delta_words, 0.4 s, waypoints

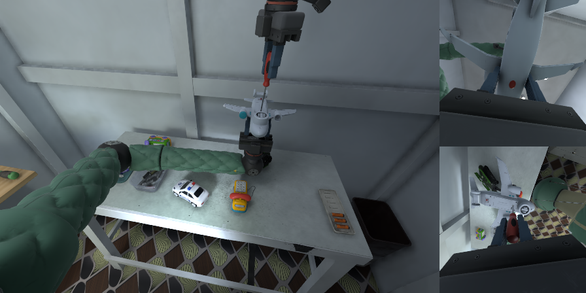R 124 139 466, -1 100 2, 28 2 -96, 22. L 123 287 488, 0 -100 0, -99 0 16, 51. Base. Head 9 39. Camera 684, 0 64 77, 100 0 0

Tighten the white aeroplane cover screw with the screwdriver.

R left 3 down 1 away 3 ccw 54 tipright 1 close 22 L right 0 close 10 B500500500
